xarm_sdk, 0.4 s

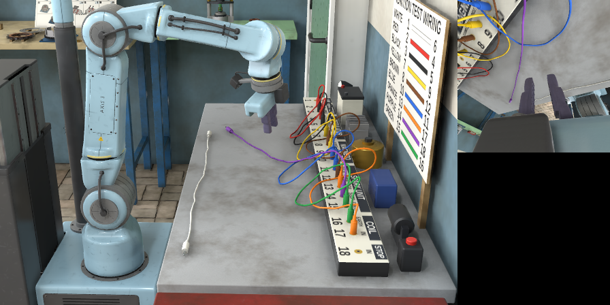R 447 15 132, 14 17 -98, -43 -88 -21, 21. Base. Camera 412 -1302 597, -5 92 -38, 100 4 -1
arm.set_servo_cartesian([446.6, 15.3, 131.9, -167.7, -2.6, -27.0])
arm.set_gripper_position(243)
base.move(0.0, 0.0, 0.0)

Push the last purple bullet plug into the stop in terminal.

arm.set_servo_cartesian([424.3, 95.8, 119.1, -167.7, 13.1, -34.6])
base.move(0.0, 0.1, 0.0)
